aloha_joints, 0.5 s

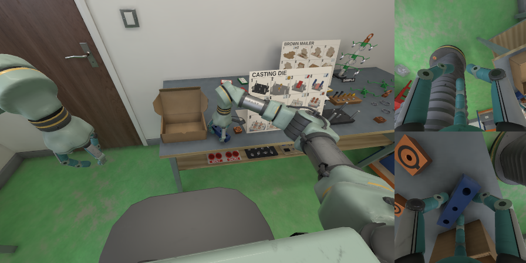R joints 70 32 -73 85 -146 115 73, 555 -189 18, 1 0 -100, -49 87 0, 52, tips 0 -34 147, 29 17 146, -29 17 147. L joints 110 59 -97 131 -111 111 35, 361 260 198, 0 -1 -100, 100 0 0, 28, tips 0 22 147, 19 -11 147, -19 -11 146. Torso joints 328. Base. Head -8 48. Camera 104 -10 561, 66 -9 -75, -14 -99 0
[1.923, 1.033, -1.684, 2.291, -1.944, 1.937, 0.617, 0.20, 0.000, 0.022, 0.147, 0.019, -0.011, 0.147, -0.019, -0.011, 0.146, 1.216, 0.553, -1.279, 1.482, -2.551, 2.003, 1.274, 0.36, 0.000, -0.034, 0.147, 0.029, 0.017, 0.146, -0.029, 0.017, 0.147, 0.328, 0.000, 0.000, 0.000, -0.140, 0.836]

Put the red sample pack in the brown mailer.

[1.923, 1.033, -1.684, 2.291, -1.944, 1.937, 0.617, 0.20, 0.000, 0.022, 0.147, 0.019, -0.011, 0.147, -0.019, -0.011, 0.146, 1.286, 0.570, -1.286, 1.508, -2.524, 2.062, 1.256, 0.36, 0.000, -0.035, 0.147, 0.029, 0.017, 0.146, -0.029, 0.018, 0.146, 0.328, 0.000, 0.000, 0.000, -0.139, 0.836]
